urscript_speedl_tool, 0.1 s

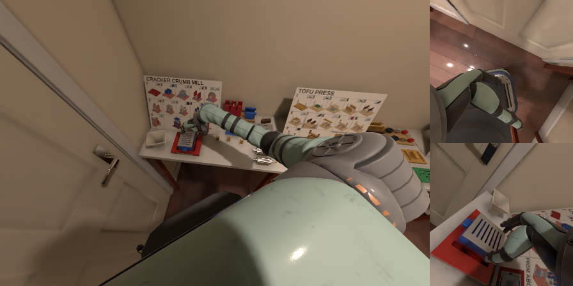R -129 612 450, -5 100 1, -97 -5 23, 63, tips 13 5 105, 18 84 106, 3 77 105. L -260 945 -20, 34 51 79, 25 -86 44, 81, tips 13 10 103, 18 -89 104, 3 -90 105. Base. Head -29 57. Camera 1562, 0 84 54, 100 0 0

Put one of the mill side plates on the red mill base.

speedl(in_tool([-0.098, -0.111, -0.064, -0.07, 0.00, 0.71]), a=5) # right
rq_move(100) # right
set_thumb([-0.002, 0.058, -0.002]) # right
set_index([0.000, 0.000, 0.000]) # right
set_middle([0.000, -0.041, 0.000]) # right
speedl(in_tool([0.000, 0.000, 0.000, 0.00, 0.00, 0.00]), a=5) # left
rq_move(0) # left
set_thumb([0.000, 0.000, 0.000]) # left
set_index([0.000, 0.000, 0.000]) # left
set_middle([0.000, 0.000, 0.000]) # left
set_base([0.000, 0.000, 0.00])
set_head([0.00, 0.00])
